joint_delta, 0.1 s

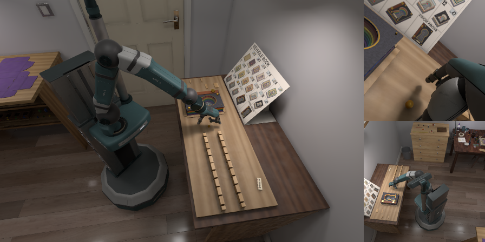R joints -38 13 119 11 0, 458 329 57, 0 1 -100, 79 61 1, 69, tips 15 -11 123, 15 103 125, 7 44 75. Torso joints 486. Base. Camera 730 -228 811, -41 49 -77, 78 63 -2

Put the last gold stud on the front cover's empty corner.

R498524512463501480t500515500i500488501m500500500 B500500500
